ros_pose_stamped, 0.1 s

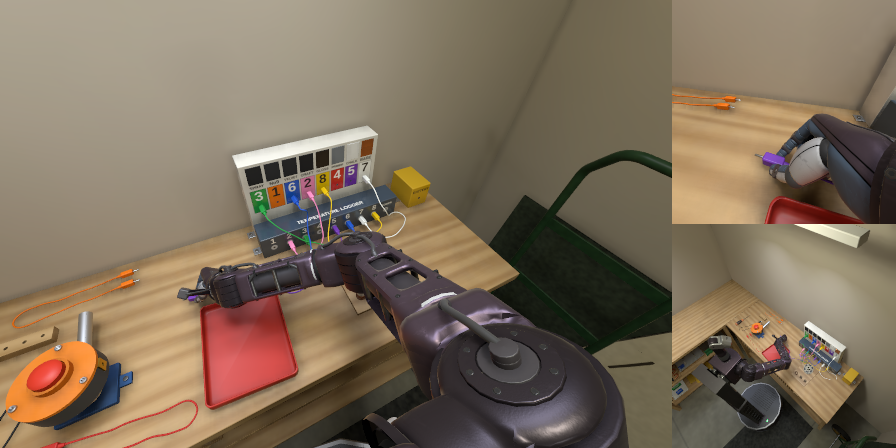R 595 27 26, 21 55 -81, 93 -36 0, 2, tips 13 28 104, 13 50 105, 6 37 56, -8 35 50, -18 34 45. Base. Head -37 46. Camera 116 -22 636, 55 -43 -71, -60 -80 2
pose: {position: {x: 0.5945, y: 0.0271, z: 0.0264}, orientation: {x: -0.783, y: -0.540, z: -0.255, w: 0.174}}
gripper: {position: 0.0024}
thumb: {thumb_x: 0.0131, thumb_y: 0.0282, thumb_z: 0.1042}
index: {index_x: 0.0135, index_y: 0.0495, index_z: 0.1055}
middle: {middle_x: 0.0056, middle_y: 0.0368, middle_z: 0.0557}
ring: {ring_x: -0.0083, ring_y: 0.0345, ring_z: 0.0501}
little: {little_x: -0.0180, little_y: 0.0338, little_z: 0.0453}
base: {forward: 0.0000, left: 0.0000, turn_left: 0.000}
head: {pan: -0.644, tilt: 0.803}

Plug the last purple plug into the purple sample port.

pose: {position: {x: 0.5862, y: 0.0006, z: 0.0615}, orientation: {x: -0.804, y: -0.507, z: -0.253, w: 0.178}}
gripper: {position: 0.0000}
thumb: {thumb_x: 0.0138, thumb_y: 0.0365, thumb_z: 0.1017}
index: {index_x: 0.0145, index_y: 0.0400, index_z: 0.1019}
middle: {middle_x: 0.0056, middle_y: 0.0368, middle_z: 0.0543}
ring: {ring_x: -0.0083, ring_y: 0.0352, ring_z: 0.0486}
little: {little_x: -0.0178, little_y: 0.0341, little_z: 0.0446}
